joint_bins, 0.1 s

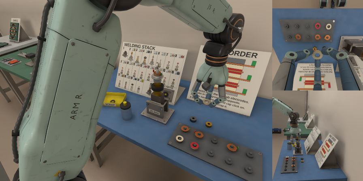R joints 21 14 95 4 61 -83, 443 -168 195, 0 -1 -100, 50 87 0, 27, tips 0 -22 146, 18 10 146, -18 11 146. Torso joints 161. Base. Camera -42 -220 559, 66 50 -57, 55 -83 -8

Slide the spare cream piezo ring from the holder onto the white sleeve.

123 123 122 127 139 134 21 128 128 128 128 128 128 128 128 128 128 128 128 128
